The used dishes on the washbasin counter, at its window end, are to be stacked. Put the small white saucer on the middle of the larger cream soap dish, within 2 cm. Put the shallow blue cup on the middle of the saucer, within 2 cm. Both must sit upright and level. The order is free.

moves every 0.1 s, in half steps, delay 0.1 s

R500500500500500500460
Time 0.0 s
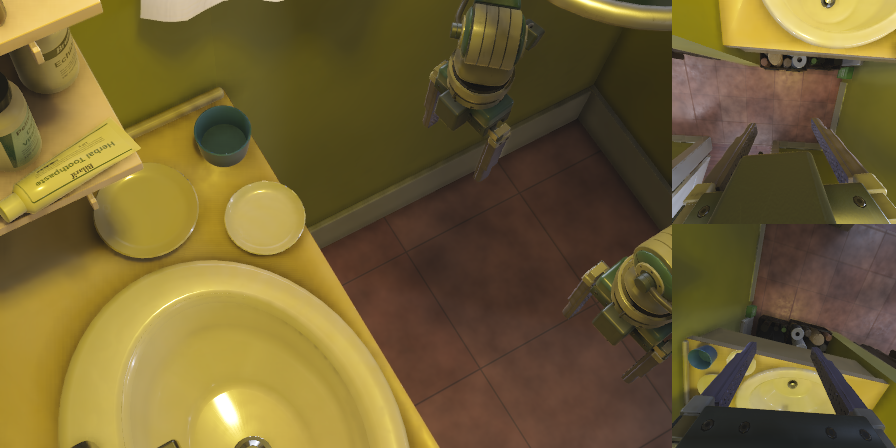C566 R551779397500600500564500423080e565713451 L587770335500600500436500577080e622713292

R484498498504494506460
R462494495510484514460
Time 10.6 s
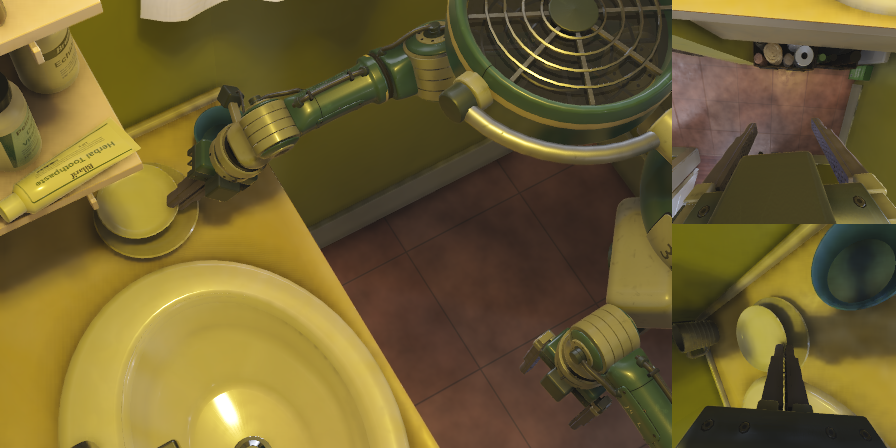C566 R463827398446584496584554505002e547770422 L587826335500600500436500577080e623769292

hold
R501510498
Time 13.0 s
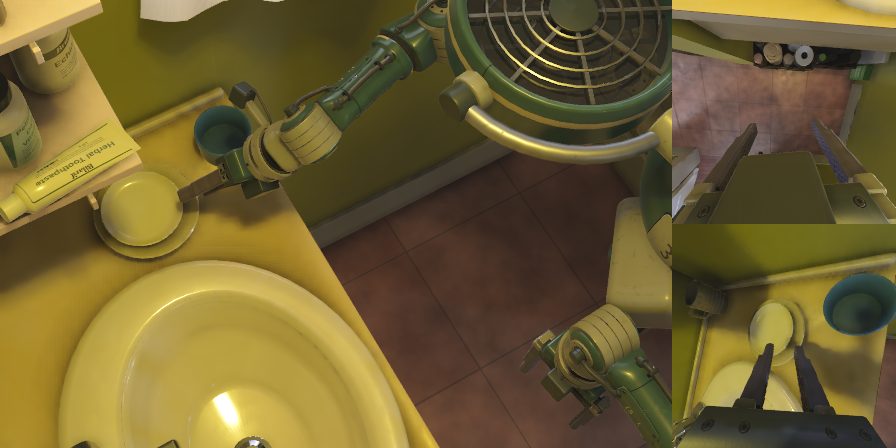C566 R470821400436577502566553553029e550767434 L587826335500600500436500577080e623769292

R509490516529468508500
R509492518528470510500
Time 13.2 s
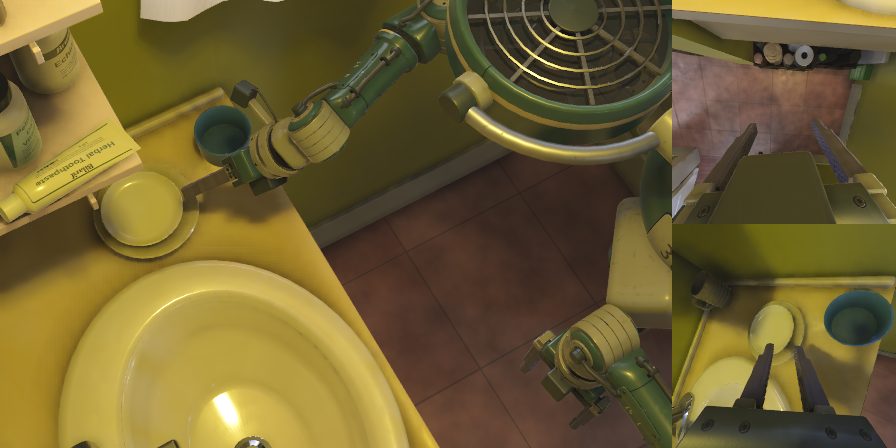C566 R471820401434575503559549565029e551765437 L587826335500600500436500577080e623769292

R508494520528470510500
R507498522528468510500
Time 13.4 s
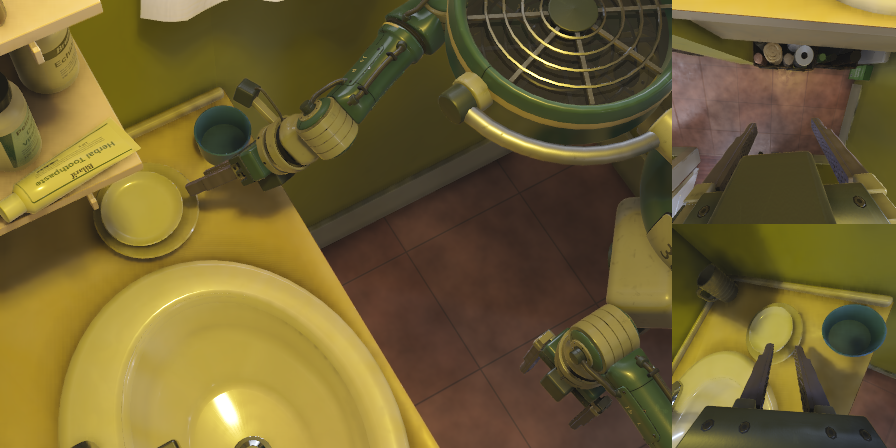C566 R472819403431573503550544575029e552763439 L587826335500600500436500577080e623769292

R507500524529468508500
R508500524529468508500
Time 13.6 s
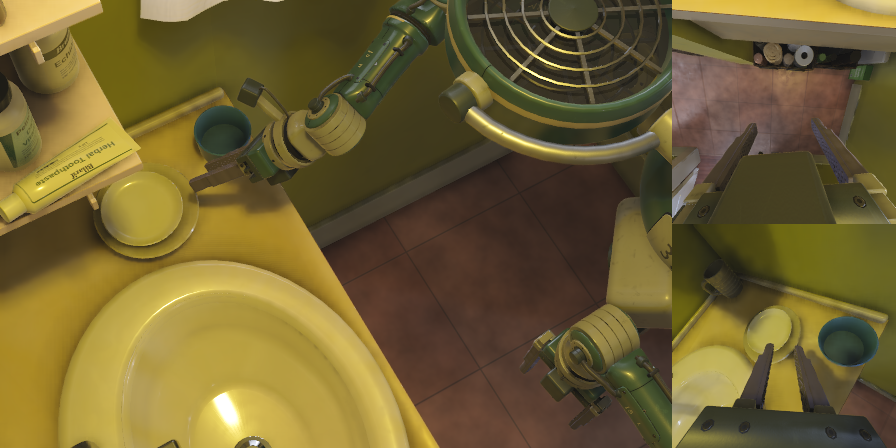C566 R473819405429570503541538583029e553761441 L587826335500600500436500577080e623769292

R508500524529470508500
R508502526529468508500
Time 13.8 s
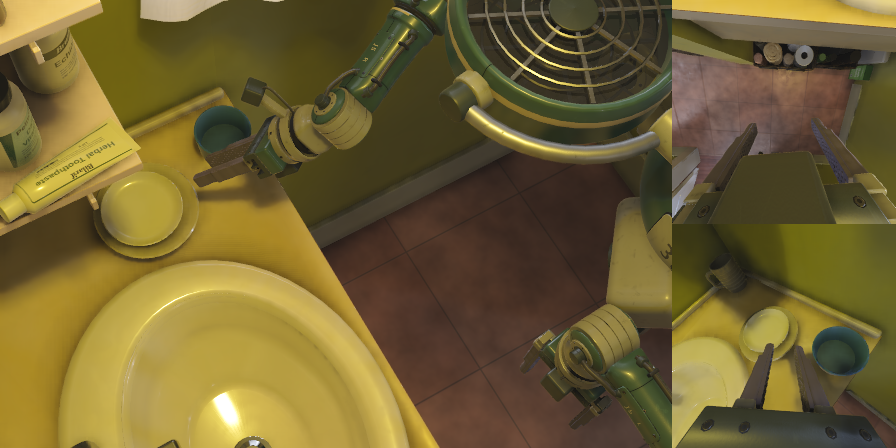C566 R474819407427568502531531590029e554759444 L587826335500600500436500577080e623769292

R506502525528468510500
R506502525528470510500
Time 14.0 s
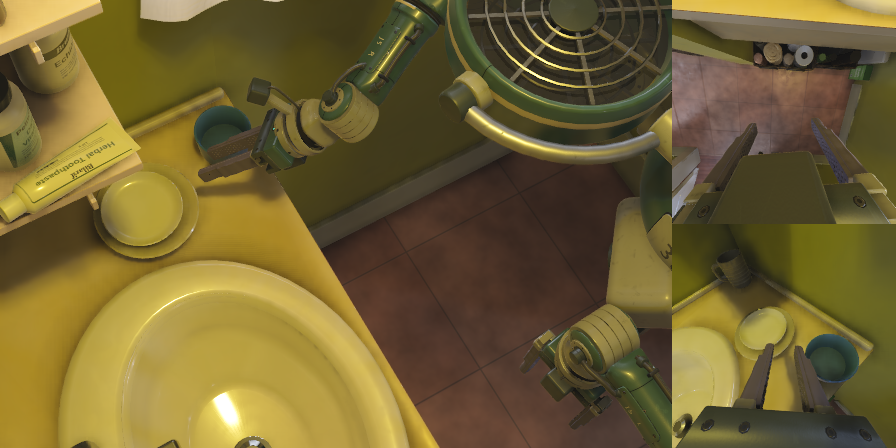C566 R474819409425566500520522595029e555757446 L587826335500600500436500577080e623769292

R508500524528470510500
R508500524529470508500
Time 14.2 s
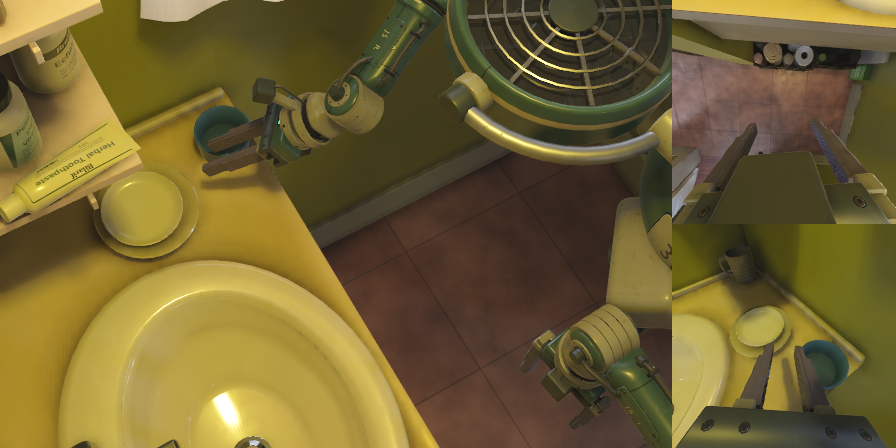C566 R475819412422563499509514599029e556754447 L587826335500600500436500577080e623769292

R507500524529468508500
R507502524527470507500
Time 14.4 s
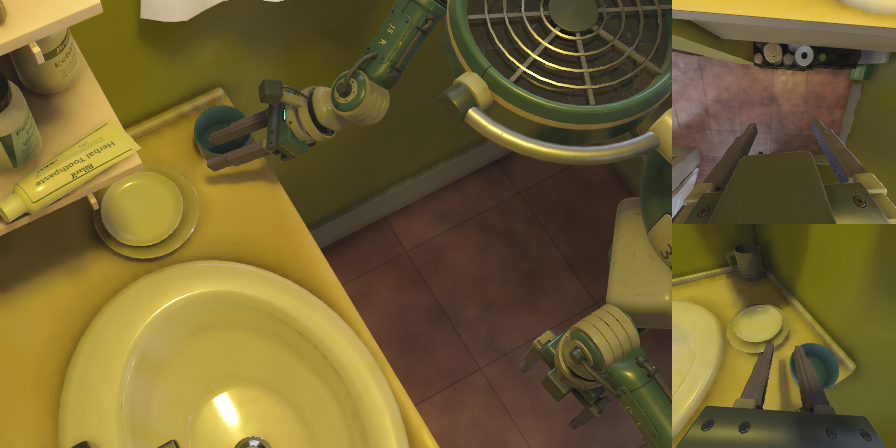C566 R476819414421561497499504600029e557752449 L587826335500600500436500577080e623769292

R505502515517480506500
R502502507508492503500
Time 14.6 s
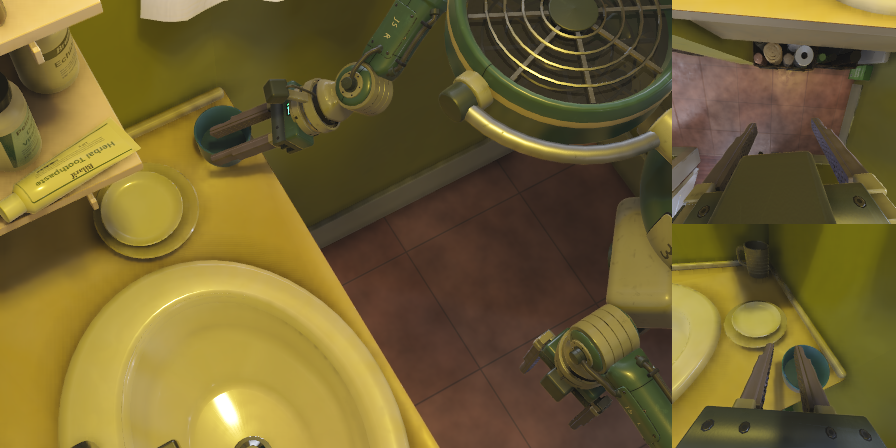C566 R476819416420559494489495599029e557750449 L587826335500600500436500577080e623769292

hold
hold
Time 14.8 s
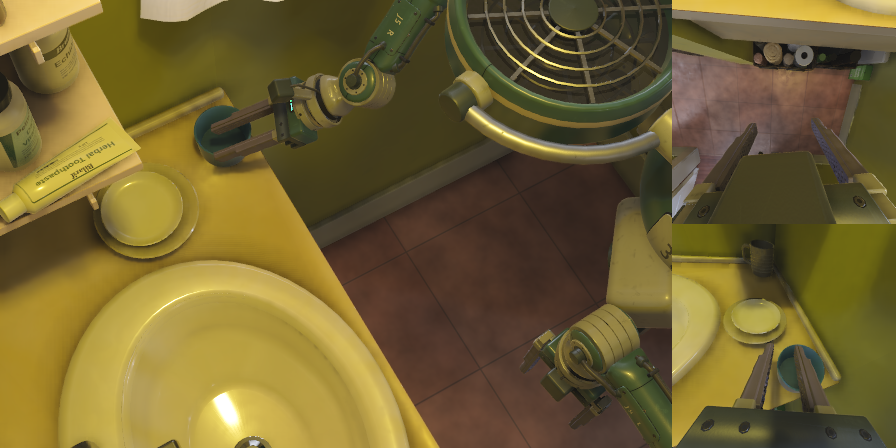C566 R477819417419558493485492598029e557749450 L587826335500600500436500577080e623769292

hold
hold
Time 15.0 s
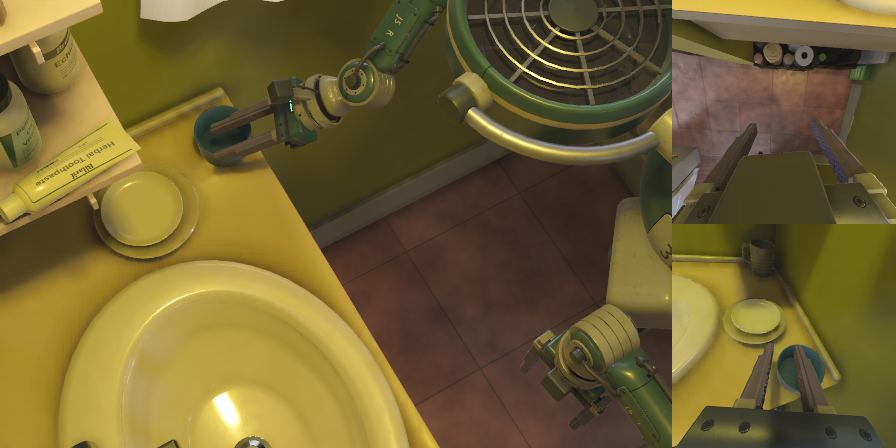C566 R477819417419559493485491598029e557749450 L587826335500600500436500577080e623769292

R498516499
R496532499
R496540499
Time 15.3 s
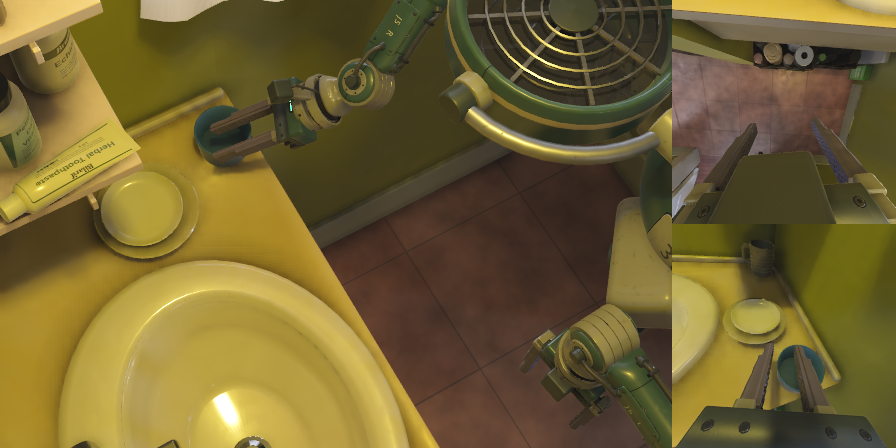C566 R476820417419558493485491599029e557750450 L587826335500600500436500577080e623769292

R496536501
R496532501
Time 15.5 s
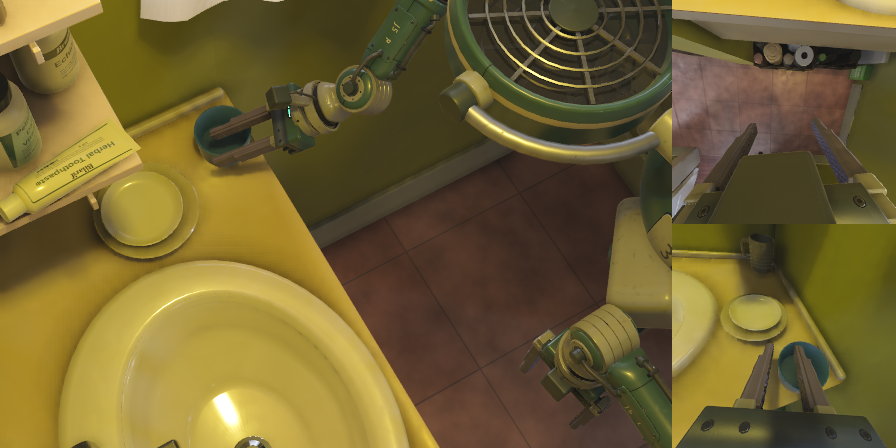C566 R476824417419559493485491599029e557753449 L587826335500600500436500577080e623769292

R498530499
R499520497
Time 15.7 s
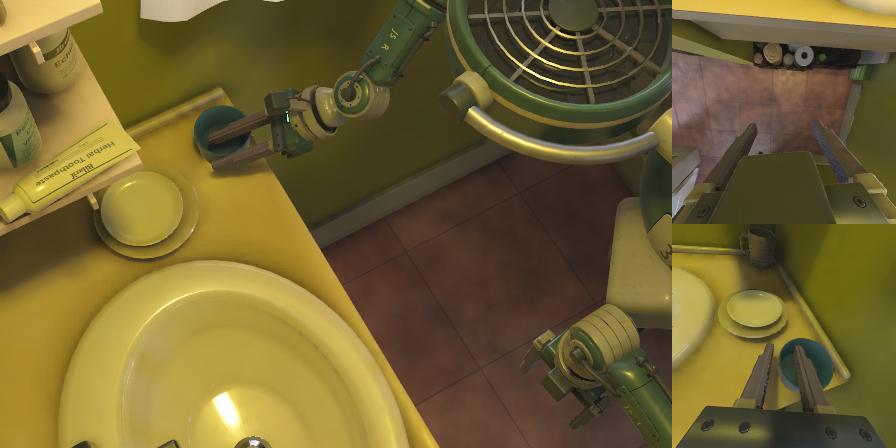C566 R476827417419558493485491599029e557756448 L587826335500600500436500577080e623769292

R500510500
hold
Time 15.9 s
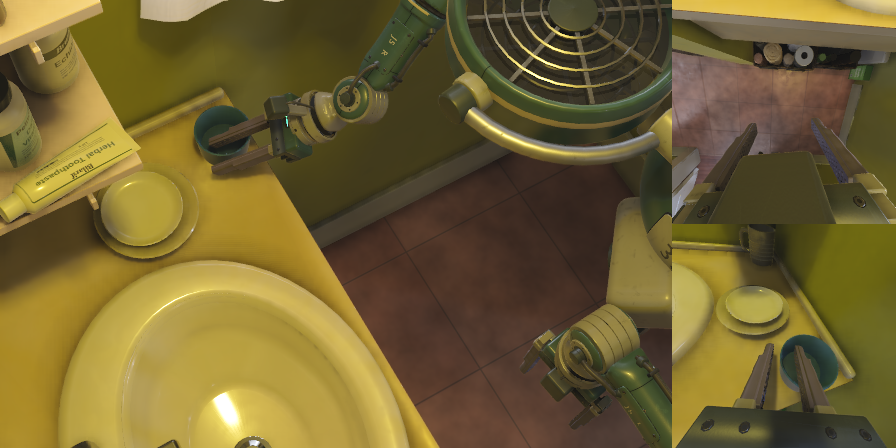C566 R476829417419559493485491599029e557758447 L587826335500600500436500577080e623769292

R499500502500500500470
hold
